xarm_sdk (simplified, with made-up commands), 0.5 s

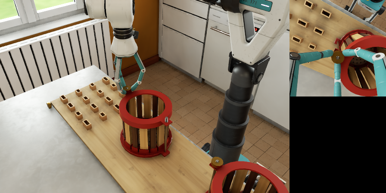R 499 -166 1084, 0 0 -100, 5 100 0, 24, tips 0 -18 198, 16 9 199, -17 9 199. Base. Camera 906 454 1635, -48 -61 -62, -78 63 -2
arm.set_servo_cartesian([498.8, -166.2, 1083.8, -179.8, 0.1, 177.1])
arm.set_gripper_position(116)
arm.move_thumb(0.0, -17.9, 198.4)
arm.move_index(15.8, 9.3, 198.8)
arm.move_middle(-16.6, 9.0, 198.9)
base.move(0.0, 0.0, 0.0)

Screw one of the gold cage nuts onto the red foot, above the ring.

arm.set_servo_cartesian([498.4, -166.2, 1084.5, -179.8, -0.1, 155.0])
arm.set_gripper_position(139)
arm.move_thumb(0.0, -21.0, 198.7)
arm.move_index(17.5, 10.3, 199.1)
arm.move_middle(-19.4, 10.0, 199.3)
